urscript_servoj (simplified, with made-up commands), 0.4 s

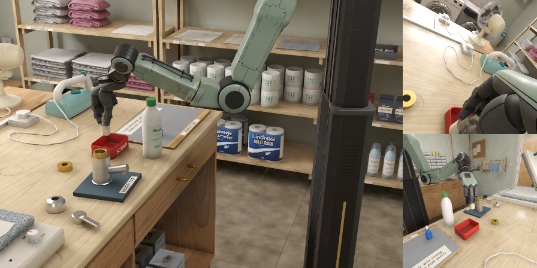R joints -3 15 101 -31 -93 47, 634 -69 161, -1 -1 -100, 60 -80 1, 8, tips 19 43 148, 32 70 150, 8 72 149, -14 51 67. Torso joints 803. Camera 306 1645 850, 1 -92 -40, -100 -1 1
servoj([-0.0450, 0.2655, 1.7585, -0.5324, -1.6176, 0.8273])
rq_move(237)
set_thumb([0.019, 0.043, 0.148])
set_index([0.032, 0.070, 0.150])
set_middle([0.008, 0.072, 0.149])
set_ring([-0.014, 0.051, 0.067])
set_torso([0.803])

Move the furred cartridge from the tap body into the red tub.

servoj([0.0050, 0.3178, 1.6141, -0.6214, -1.6467, 1.0584])
rq_move(255)
set_thumb([0.022, 0.070, 0.138])
set_index([0.028, 0.055, 0.144])
set_middle([0.007, 0.060, 0.144])
set_ring([-0.014, 0.051, 0.068])
